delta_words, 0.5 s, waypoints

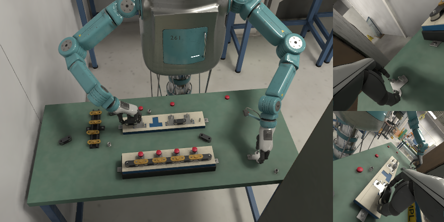R -164 1109 844, 0 100 0, 100 0 7, 34, tips 15 14 124, 15 81 125, 7 44 63. L 379 1142 695, 0 100 0, 1 0 100, 34, tips 15 -13 124, 15 -81 125, 7 -44 74. Base. Camera 1170, 0 78 63, 100 1 0

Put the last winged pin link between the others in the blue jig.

R down 15 tipaway 0 close 15t502511499i501489499m500500500 L down 9 ccw 1 close 10t500491500i500509500m500500499 B500500500
